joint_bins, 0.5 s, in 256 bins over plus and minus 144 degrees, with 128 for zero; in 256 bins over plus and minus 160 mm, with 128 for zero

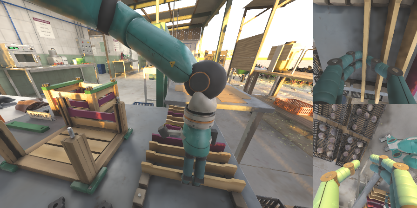R joints 79 104 -64 138 -77 80 81, 300 -322 250, 0 1 -100, -89 46 0, 20, tips 0 -19 145, 12 18 146, -12 18 147. L joints 87 53 -99 115 -99 60 115, 352 131 42, -9 -6 -99, 82 56 -11, 1, tips 0 9 145, 12 -9 147, -12 -9 147. Torso joints 471. Base. Head 46 24. Camera 172 66 316, 63 65 -41, 72 -70 0

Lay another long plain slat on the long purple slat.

128 128 128 128 128 128 128 41 128 128 128 128 128 128 128 128 128 134 132 130 133 134 132 128 0 128 128 128 128 128 128 128 128 128 128 128 128 128 128 128
